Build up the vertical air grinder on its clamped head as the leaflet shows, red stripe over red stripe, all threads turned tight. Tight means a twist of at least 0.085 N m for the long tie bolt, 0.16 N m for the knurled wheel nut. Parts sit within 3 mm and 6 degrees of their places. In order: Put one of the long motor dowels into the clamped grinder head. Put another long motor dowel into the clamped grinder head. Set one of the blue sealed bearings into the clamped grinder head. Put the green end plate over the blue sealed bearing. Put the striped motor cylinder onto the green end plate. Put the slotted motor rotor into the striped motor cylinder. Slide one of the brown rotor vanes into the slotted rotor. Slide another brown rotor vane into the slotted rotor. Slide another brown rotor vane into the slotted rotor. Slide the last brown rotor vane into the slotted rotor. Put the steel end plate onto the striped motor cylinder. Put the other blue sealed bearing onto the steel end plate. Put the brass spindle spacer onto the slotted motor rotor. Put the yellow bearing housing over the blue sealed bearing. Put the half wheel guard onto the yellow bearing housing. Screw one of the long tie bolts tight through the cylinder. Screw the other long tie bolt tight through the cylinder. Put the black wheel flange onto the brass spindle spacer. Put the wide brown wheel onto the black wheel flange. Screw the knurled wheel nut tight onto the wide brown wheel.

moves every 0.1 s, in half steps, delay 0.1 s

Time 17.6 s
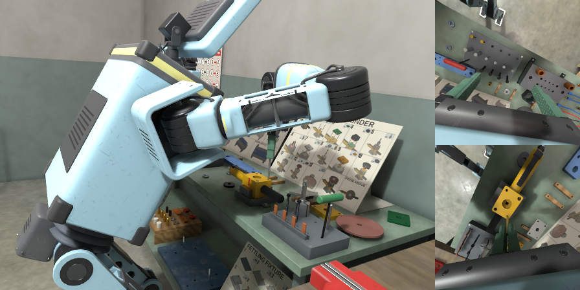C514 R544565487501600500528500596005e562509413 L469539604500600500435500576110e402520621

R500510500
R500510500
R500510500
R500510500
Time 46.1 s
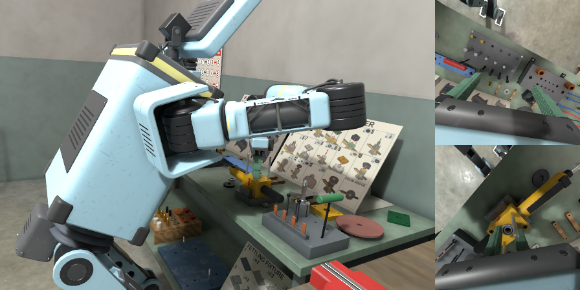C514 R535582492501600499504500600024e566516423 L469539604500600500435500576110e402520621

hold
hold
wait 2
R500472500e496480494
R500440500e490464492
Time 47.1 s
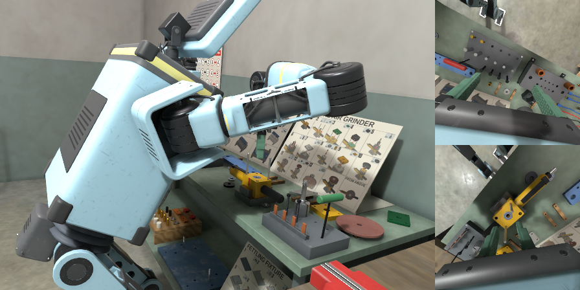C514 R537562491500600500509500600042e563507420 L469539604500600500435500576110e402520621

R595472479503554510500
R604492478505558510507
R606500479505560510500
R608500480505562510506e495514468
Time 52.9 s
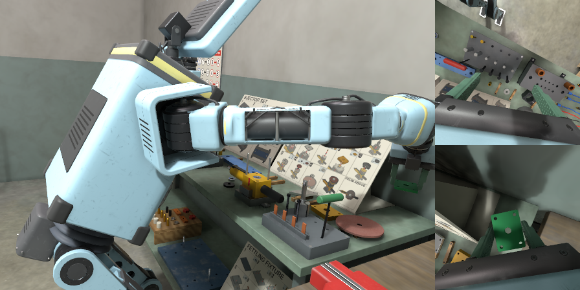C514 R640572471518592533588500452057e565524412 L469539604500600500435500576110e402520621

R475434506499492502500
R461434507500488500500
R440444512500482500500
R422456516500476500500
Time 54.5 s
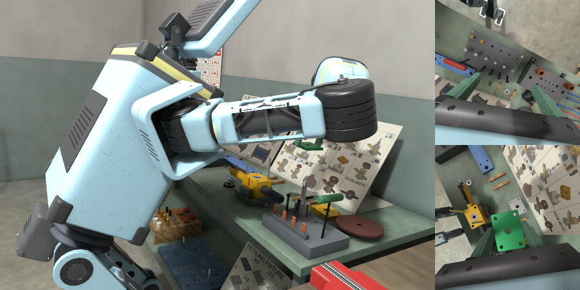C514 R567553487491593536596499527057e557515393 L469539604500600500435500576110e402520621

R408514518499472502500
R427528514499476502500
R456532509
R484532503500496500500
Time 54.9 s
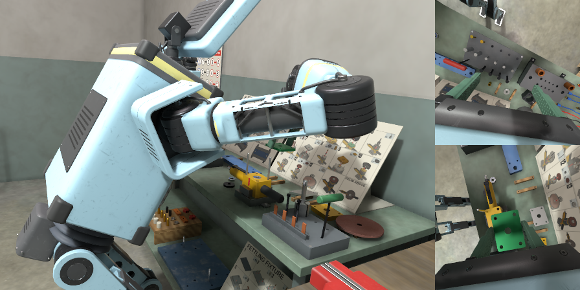C514 R549557491483593533589500545057e558513396 L469540604500600500435500576110e402520621

R498520499
hold
hold
hold
R482500504502498501500
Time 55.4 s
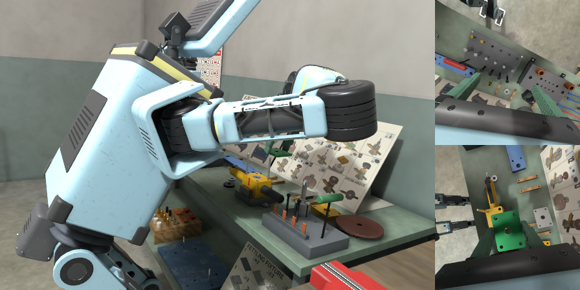C514 R548560491483593533589500545057e558515396 L469539604500600500435500576110e402520621

R461500507
R448498509e500484511
R448498509502498501500
R461506507
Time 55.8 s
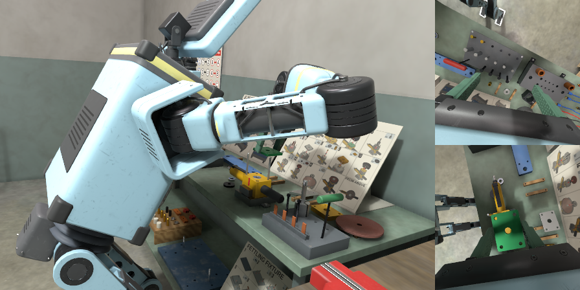C514 R539560492483593534589500546057e558514397 L469540604500600500435500576110e402520621

R478512503500498500500
R491510501
hold
R500500500
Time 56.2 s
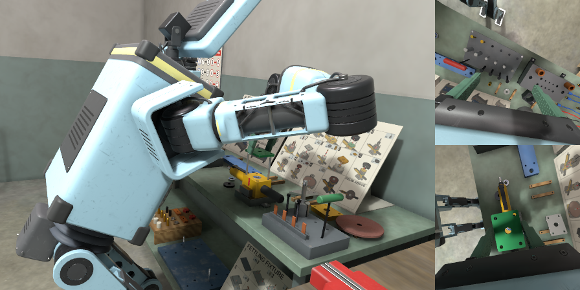C514 R535562493482592534588500547057e559513399 L469539604500600500435500576110e402520621

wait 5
R500502500
R500504500
R498508499
R500508500
R501506498
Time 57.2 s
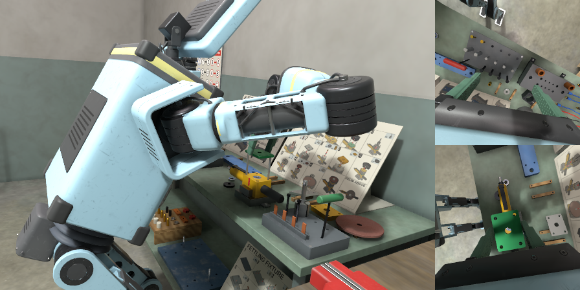C514 R535563493482592534588500547057e559513399 L469539604500600500435500576110e402520621

hold
hold
hold
R499520502
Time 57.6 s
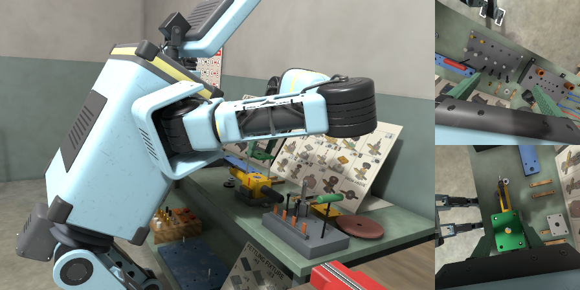C514 R535564493482592534588500547057e559514399 L469539604500600500435500576110e402520621

R499540502
R498552499
R500552500e505518504
R500548500e504512501
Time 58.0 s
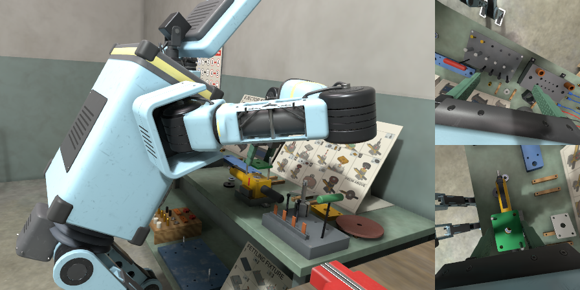C514 R535573493482592534588500547057e560517399 L469539604500600500435500576110e402520621

R498540499
R498528499
R500518500
hold
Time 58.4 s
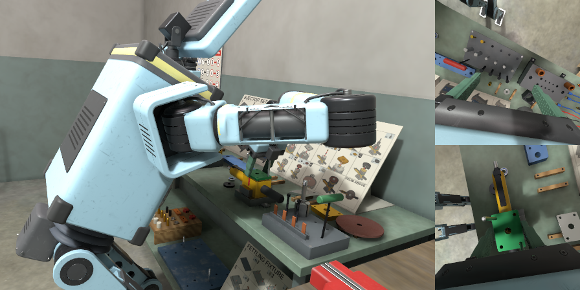C514 R535580493482592534588500547057e561520400 L469539604500600500435500576110e402520621

hold
hold
R499502502500500500511
hold
hold
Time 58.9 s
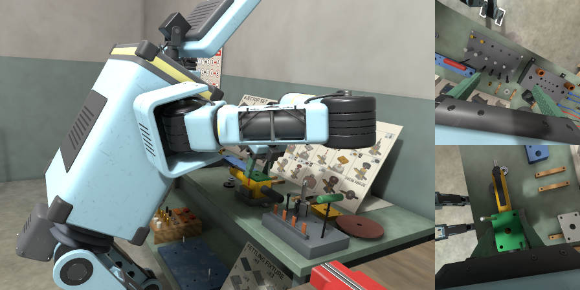C514 R535581493482592534588500547060e561521400 L469539604500600500435500576110e402520621

hold
hold
hold
R500472500 L503512522500488500500
R500440500 L504526546500476500496
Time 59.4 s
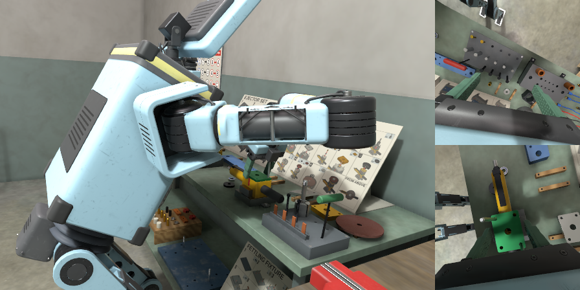C514 R535581493482592534588500547068e561521400 L469540604500600500434500575110e402520621

R500412500 L504536563500470500500
R500398500e488456493 L506538570500466500500
R504390495e484454496 L507538573500464500500
R507392488498500499500e483456489 L507540573502464501496
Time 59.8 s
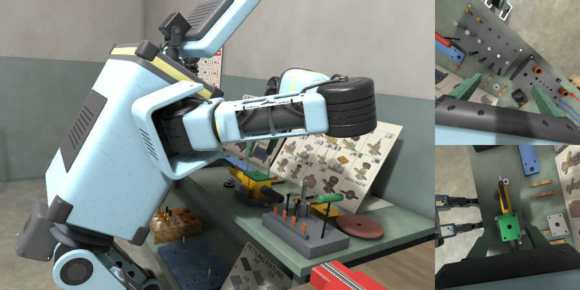C514 R535561493482592534588499547068e559514399 L471547618500600499418500558106e400523621

R517402466492500497500 L507540573503464499500
R528418442489500496500 L507540573503462499497
R537446418486500493500 L507540573500462500500
R545472401482500491500e478524443 L508540571500464500500
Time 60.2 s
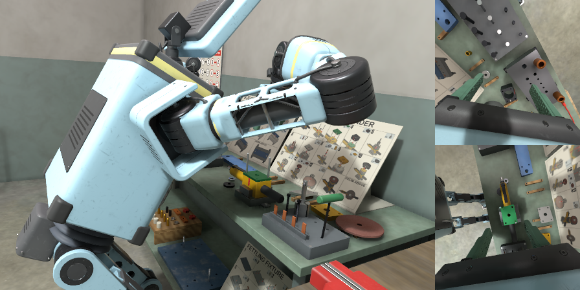C514 R539541483485595529588500547068e555507395 L472556634500600500405500532099e400526621

R548492392480500491500 L508540571503464499500
R551502391480500491500 L508538571503464499496
R551502391481500489500 L507540573502464501500
R550502393480500491500 L507540573500464500497
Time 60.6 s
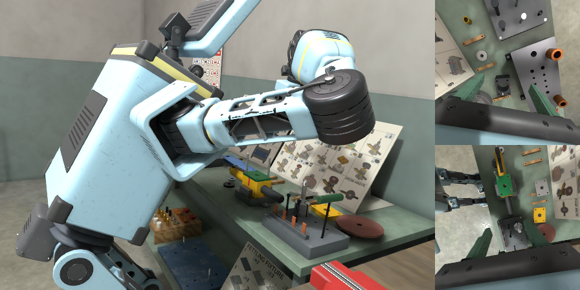C514 R549539460492598516588500548068e549512382 L474565650500600500400500506095e403527622

R548504398480500491500 L510540572501464498500
R542504409482500491500 L509538567503468499500
R532502429486502493500 L506534549502478501500
R522502453491500495500 L502528529500488500500
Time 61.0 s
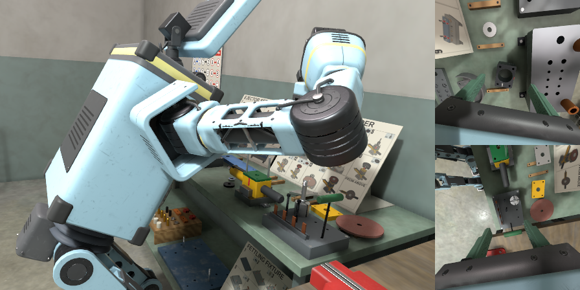C514 R558539440498600504588500548068e543519373 L475574665500600500402500480092e410527623

R513504477494500498500 L502516513
R505502493
L503500499
hold
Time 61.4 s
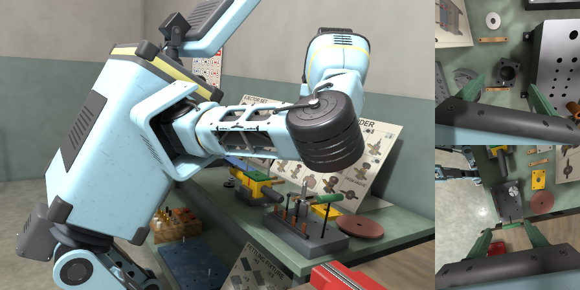C514 R561539435499600500588500547068e541521371 L476577667500600500403500477092e412527624

hold
hold
L499524504500500500494
L496548505500500500487
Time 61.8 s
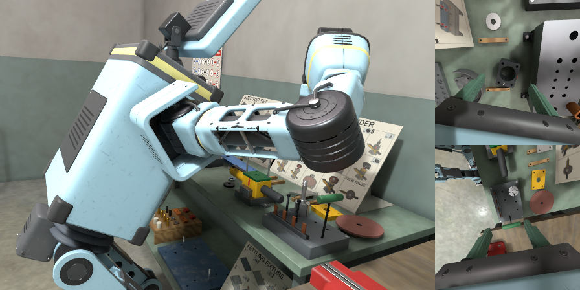C514 R561539435499600500588500547068e541521371 L476577667500600500403500477092e412527624

L496560505
L498560506
L499554504
L497546501
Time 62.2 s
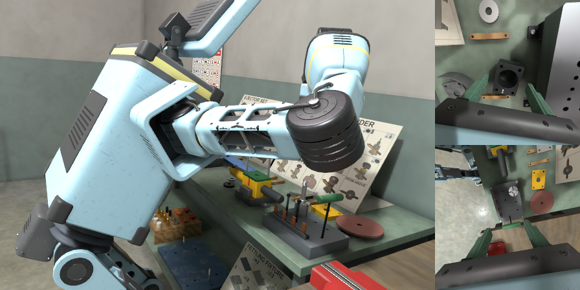C514 R561539435499600500588500547068e541521371 L475590669500600500403500477079e412530624

L498538499
L500532500
L500518500
L500506500
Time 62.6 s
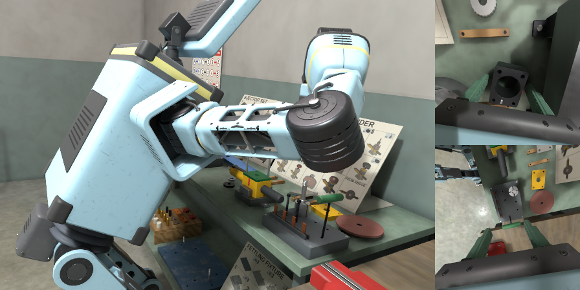C514 R561539435499600500588500547068e541521371 L475597669500600500403500477079e413533624

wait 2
L500500500502500501460
L500500500502500501460
L500500500500500500460
L500500500500500500460
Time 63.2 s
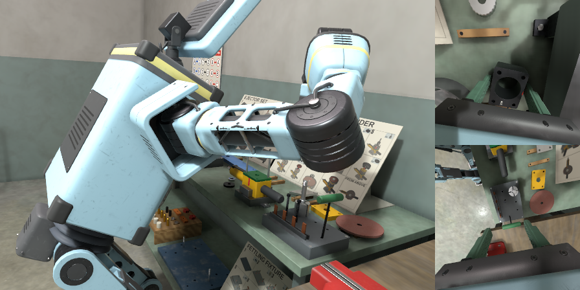C514 R561539435499600500588500547068e541521371 L475598669500600501403500477062e412533624

L500500500500500500490
L500500500500500500490
L500500500500500500490
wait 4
L502474494
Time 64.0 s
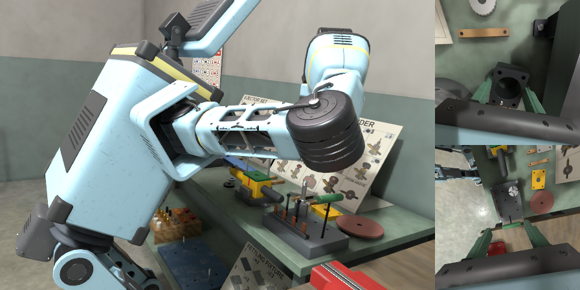C514 R561539435499600500588500547068e541521371 L475598669500600501403500477058e412533624

L504448489
L509416480
L510394474e492474499
L511388470e498472495
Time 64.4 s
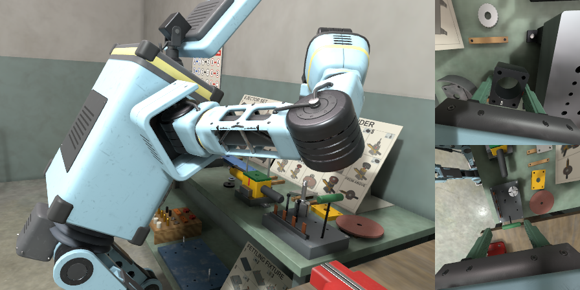C514 R561539436499600500588500547068e541521371 L476586666500600500403500477058e411531624

L514392467e501470496
L516402457500496500500
L521406448500492500500
L525422432500486500500
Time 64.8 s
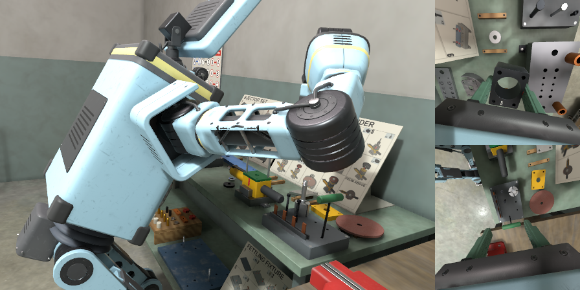C514 R561539435499600500588501547068e541521371 L479564657500600501403500475058e411525623

L530438419501480498500
L532458407500476500500
L534472402500474500500
L535486400500472500500e517486500
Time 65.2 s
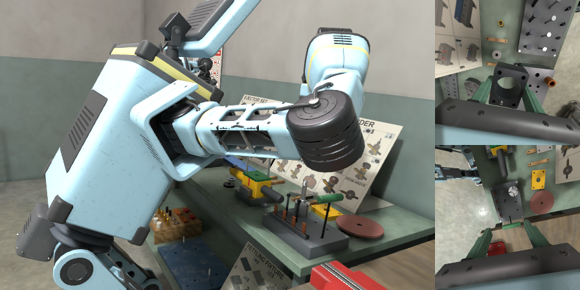C514 R561539435499600500588500547068e541521371 L485553640499600501408500461058e413522623

Re495494496 L537494399498472499500e522482499
L537496399498472499500e528480500
L535496398500470500500e534482500
L535496398500470500500e541478498
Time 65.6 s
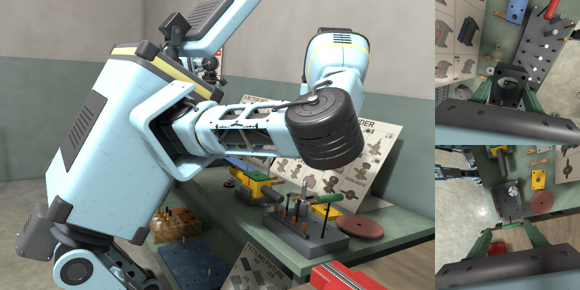C514 R561539435499600500588500547068e541520370 L493553618500600501418500442058e417519623

L535496398498470499500e548478496
L535496398498470499500e553474494
L535496400500470500500e558474492
L534496408500474500500e560472488
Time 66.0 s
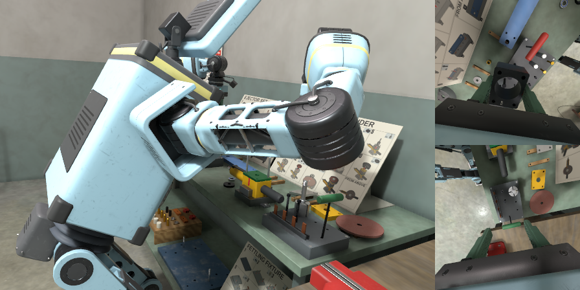C514 R561539435499600500588500547068e541520370 L500553597499600501434500425058e427514622

L530496417500476500500e556474486
L523494438500482500500e543480488
L513496458498488499500e527486491
L505496481
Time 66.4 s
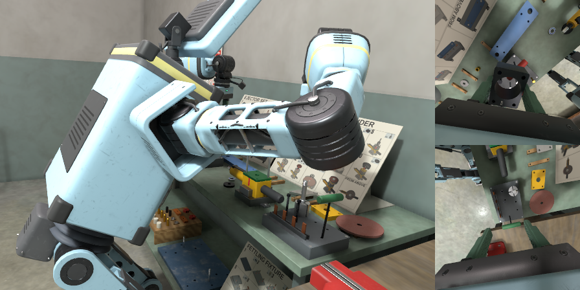C514 R561540435499600500588501547068e541520370 L505553581499600501446500416058e439509620

L502494494500498500500
hold
hold
B500500499
B498496493
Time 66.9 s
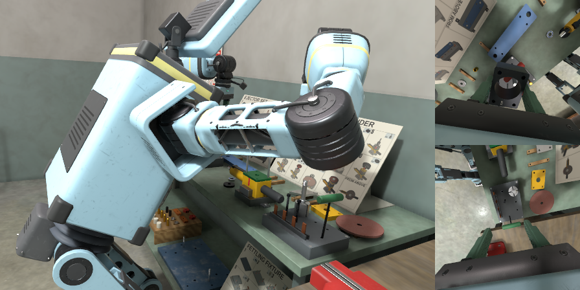C514 R561539435499600500588500547068e541520370 L506553579499600500448500415058e441508619

B494491481
B490484466
B486478453
B482473443
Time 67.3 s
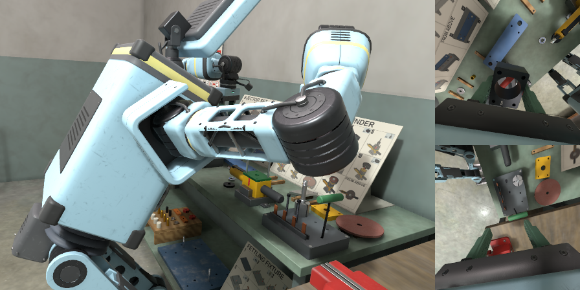C514 R557539422499600500591501541068e534520361 L513553569499600500442500419058e448508615

L499494496 B479470435
R497500497 B478468430
B477467428
B477468429
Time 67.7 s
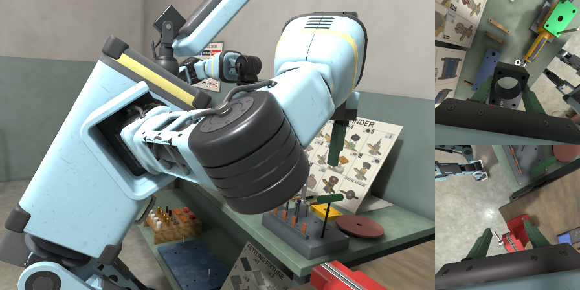C514 R541539383499600500598500522068e508520330 L527553536499600501427500432058e472508595

B479469433
B482472440
B485477449
B488482461
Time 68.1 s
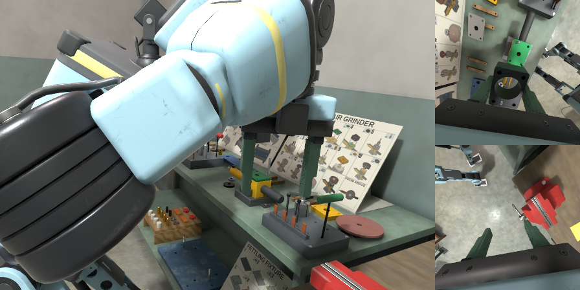C514 R518540349500600501600500503068e475520303 L535553502499600501415500447058e493508570

B492488474
B496495488
hold
hold
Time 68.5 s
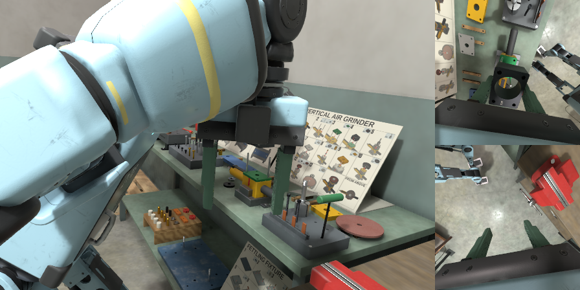C514 R509540339500600501600500496068e459520294 L535553491499600501412500453058e500508558

hold
hold
hold
hold
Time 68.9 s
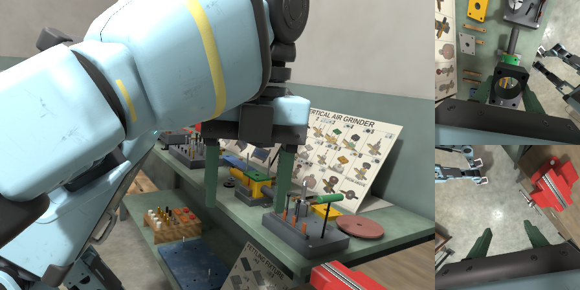C514 R510539340500600500600500496068e459520294 L536553492499600501412500453058e500508559

hold
L501508498
L501520498
L499522497
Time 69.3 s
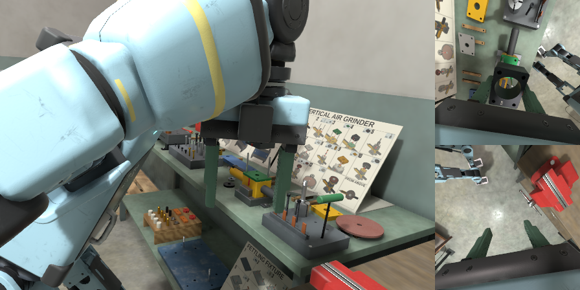C514 R509539340500600500600500496068e459520294 L536555491499600501412500453058e500509559

L500514500
L498506499
hold
hold
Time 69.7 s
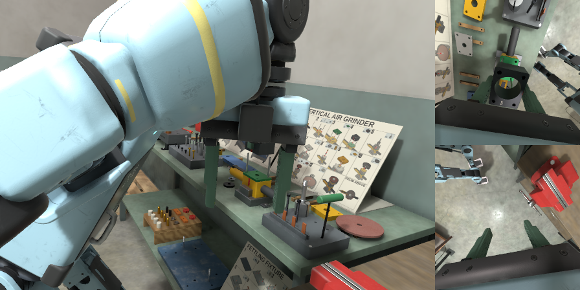C514 R510539340500600500600500496068e459520294 L536558491499600501412500453058e500510559

hold
L503502499
L504508499500498500500
hold
hold
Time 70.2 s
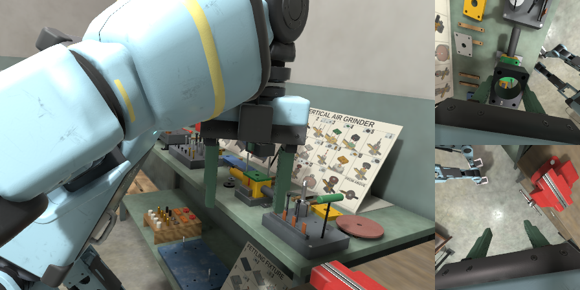C514 R510539340500600500600500496068e459520294 L536560491499600501412500452058e501511559

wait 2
L501496498
L501498498
L500502500
L498504499
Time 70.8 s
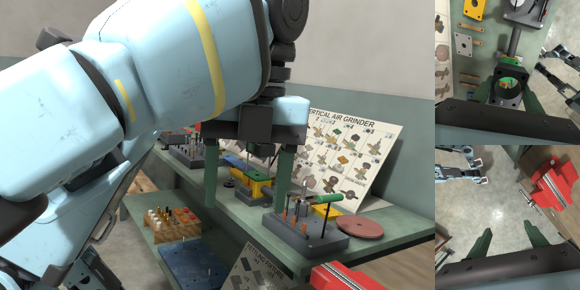C514 R510539340500600500600500496068e459520294 L537560491499600501412500452058e501511559

L498506499
hold
L500496500500500500500
hold
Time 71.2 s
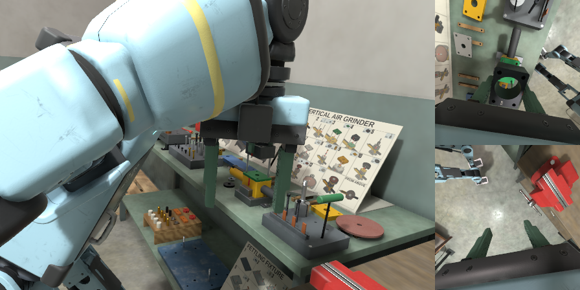C514 R509539340500600500600500496068e459520294 L536561491500600500412500452058e501512559

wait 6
L500498500
hold
L497498501
L497498503
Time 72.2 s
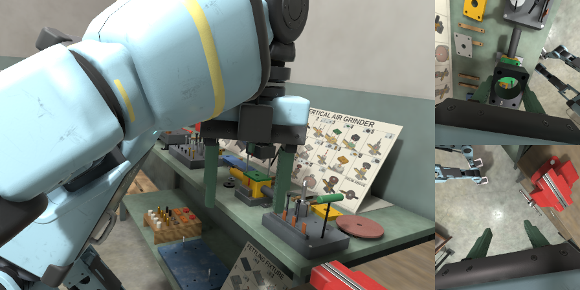C514 R509539340500600500600500496068e459520294 L537561491500600500412500452058e501512559

L497498503
L499498502
L502498501
L503498499
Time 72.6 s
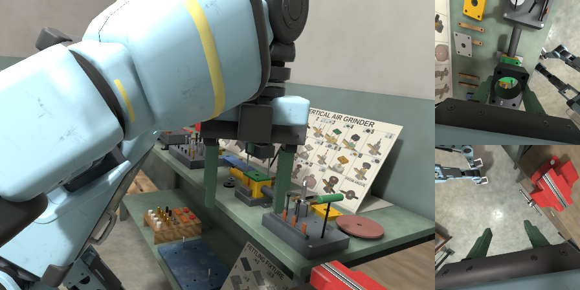C514 R509539340500600500600500496068e459520294 L536561491500600500412500452058e500512560

hold
L496498499
L494498498
hold
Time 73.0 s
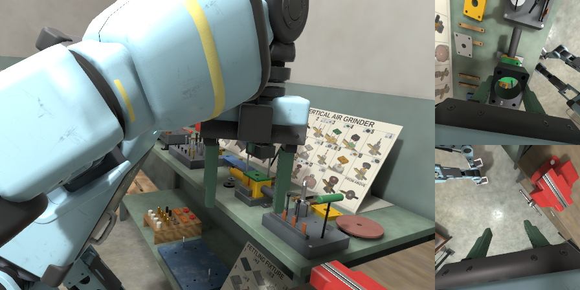C514 R509539340500600500600500496068e459520294 L536561491500600500412500452058e500512560

L502498501
hold
L500502500
hold
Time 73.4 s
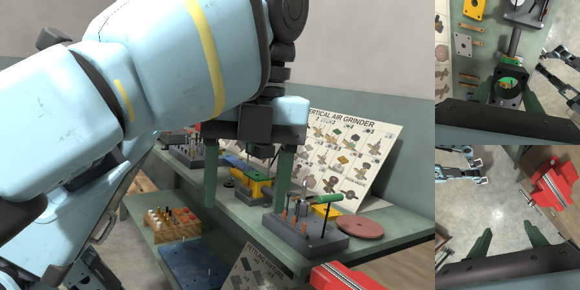C514 R509539340500600500600500496068e459520294 L536561491500600500412500452058e500512560

hold
hold
L499520502
L499540502
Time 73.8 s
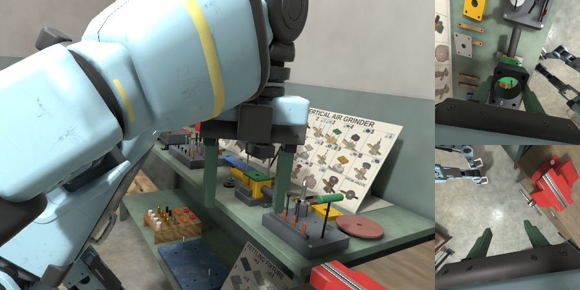C514 R509539340500600500600500496068e459520294 L536561491501600500412501452058e500512560

L497562503
L496580505
L499578502503500510500
L503542499
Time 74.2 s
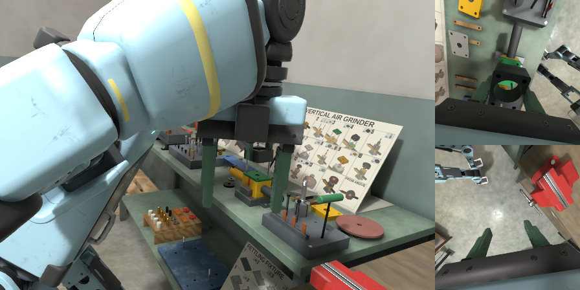C514 R509540340500600500600500496068e459520294 L536570492500600501412500452058e501516560

L497520497
L498512499
Le497494501
L500498500
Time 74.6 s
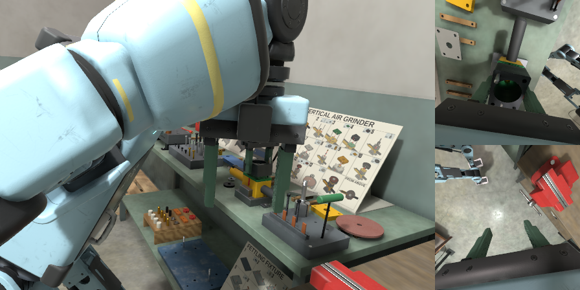C514 R509539340500600500600500496068e459520294 L536578491500600501412500452058e502520560

hold
hold
L500498500500500500510
L500498500
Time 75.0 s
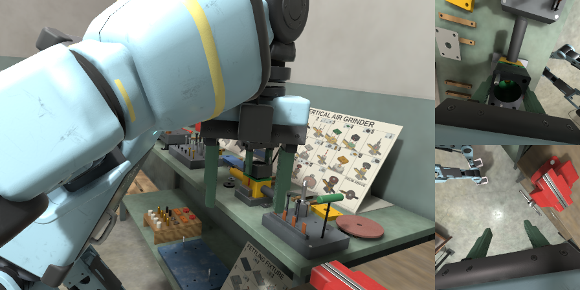C514 R509539340500600500600500496068e459520294 L536578491500600501412500452058e502519560

hold
hold
hold
hold
L500478500
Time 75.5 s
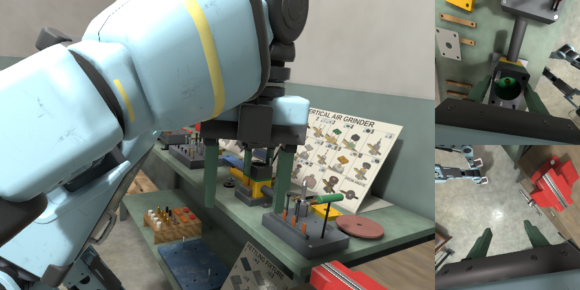C514 R509539340500600500600500496068e459520294 L536578491500600501412500452068e502519560

L500452500
L504434495
L510430484500500500493
L528440459
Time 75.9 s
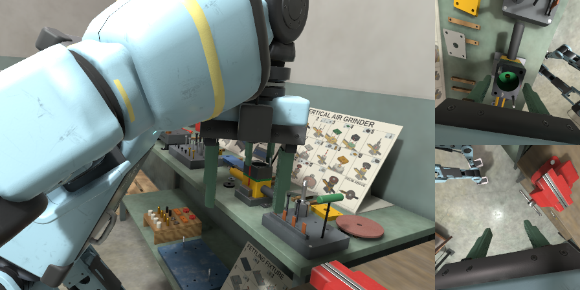C514 R509539340500600500600500496068e459520294 L536569491500600501412500452068e502516560

L545458435500500500484e547468436
L557478421e554472422
L561492414500502500490
L560500411
